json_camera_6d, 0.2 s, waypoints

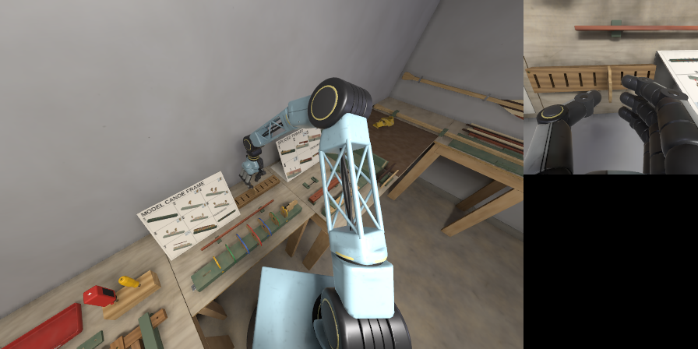R -54 37 1037, -6 70 71, -82 37 -44, 30, tips 0 -28 176, 30 25 178, 0 26 178, -30 25 178. Base. Camera 951, 0 -67 -74
{"arm": {"position": [-0.054, 0.037, 1.037], "rotation": [0.571, 0.608, -0.551, -0.819, 0.372, -0.438], "gripper": 0.030, "thumb": [0.000, -0.028, 0.176], "index": [0.030, 0.025, 0.178], "middle": [0.000, 0.026, 0.178], "ring": [-0.030, 0.025, 0.178]}, "base": [0.000, 0.000, 0.000]}

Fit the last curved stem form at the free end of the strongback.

{"arm": {"position": [-0.063, 0.058, 1.068], "rotation": [0.620, 0.581, -0.527, -0.782, 0.409, -0.470], "gripper": 0.030, "thumb": [0.000, -0.027, 0.175], "index": [0.030, 0.024, 0.178], "middle": [0.000, 0.026, 0.178], "ring": [-0.030, 0.026, 0.178]}, "base": [0.000, 0.000, 0.000]}
